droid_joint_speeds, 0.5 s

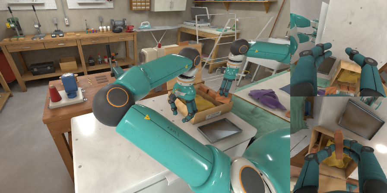R joints 139 74 -81 109 -63 98 130, 453 -173 1013, 0 -1 -100, -44 90 0, 14, tips 0 -15 145, 12 16 146, -12 16 146. L joints 151 78 -87 120 -54 93 92, 383 160 1030, 0 -1 -100, 95 30 -1, 34, tips 0 26 146, 12 -25 146, -12 -25 147. Torso joints 355. Base. Camera -3 492 1424, 77 -35 -53, -42 -91 0

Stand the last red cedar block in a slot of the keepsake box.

[-0.03, 0.10, -0.12, -0.21, -0.09, 0.02, 0.10, 1.00, 0.000, 0.000, 0.000, 0.000, 0.000, 0.000, 0.000, 0.000, 0.000, -0.01, 0.00, 0.00, 0.00, 0.00, -0.01, 0.00, 0.73, 0.000, 0.000, 0.000, 0.000, 0.000, 0.000, 0.000, 0.000, 0.000, 0.003, 0.000, 0.000, 0.000]
